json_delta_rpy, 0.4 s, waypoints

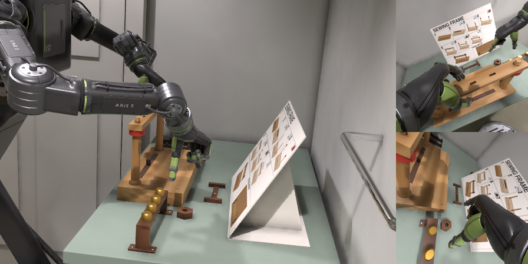R 535 -223 124, 1 1 -100, 43 90 1, 72, tips 15 -12 123, 15 106 124, 6 44 74, -10 40 66, -22 39 60. L 384 31 214, -1 -35 -94, -100 1 1, 54, tips 15 -12 124, 23 -81 126, 7 -81 125, -10 -41 64, -22 -39 57. Base. Camera 694 -1436 547, -11 96 -25, 99 13 7

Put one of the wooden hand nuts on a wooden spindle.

{"right": {"position": {"x": 0.4, "y": -0.4, "z": -26.6}, "grip": 0.46, "thumb": {"thumb_x": 0.1, "thumb_y": 20.1, "thumb_z": 1.7}, "index": {"index_x": 0.0, "index_y": -17.9, "index_z": 2.0}, "middle": {"middle_x": 0.0, "middle_y": 0.0, "middle_z": -0.1}, "ring": {"ring_x": 0.0, "ring_y": -0.1, "ring_z": 0.0}, "little": {"little_x": 0.6, "little_y": 0.1, "little_z": -0.6}}, "left": {"position": {"x": 2.0, "y": 11.8, "z": 33.1}, "thumb": {"thumb_x": 0.1, "thumb_y": 0.4, "thumb_z": 0.0}, "index": {"index_x": 0.0, "index_y": 0.4, "index_z": 0.0}, "middle": {"middle_x": 0.0, "middle_y": -0.1, "middle_z": 0.0}, "ring": {"ring_x": 0.0, "ring_y": 0.2, "ring_z": 1.7}, "little": {"little_x": 0.5, "little_y": 0.2, "little_z": 2.2}}, "base": {"forward": 0.0, "left": 0.1, "turn_left": 0.0}}
